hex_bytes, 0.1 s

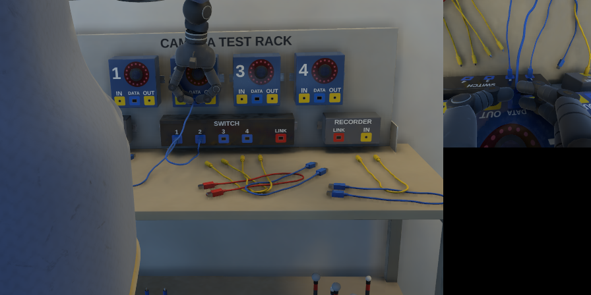R -89 321 1462, -9 98 18, -99 -11 10, 6, tips 0 -17 159, 15 8 160, -15 14 159. Camera 1294, -1 30 95, 100 3 0

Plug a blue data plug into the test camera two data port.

8027FD7FE800800800D688007E580C80082180980081C80C
